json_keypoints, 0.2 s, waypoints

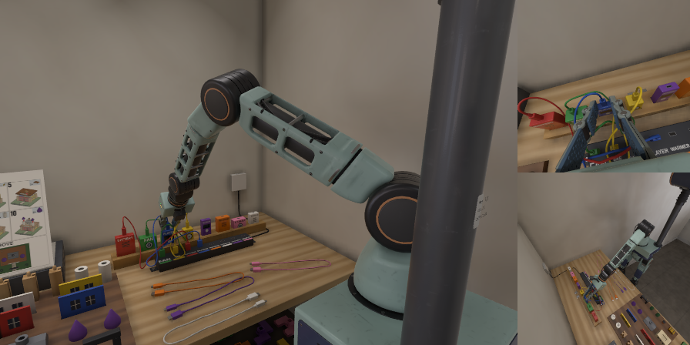R 784 121 115, 71 -5 -70, -7 -100 0, 28. Camera -192 448 518, 78 -58 -22, -59 -80 0
{"arm": {"points": [698.7, 126.9, 199.6, 785.5, 144.8, 115.2, 782.2, 96.7, 115.3]}}

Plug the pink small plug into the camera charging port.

{"arm": {"points": [695.1, 127.5, 203.2, 781.9, 145.4, 118.7, 778.5, 97.3, 118.8]}}
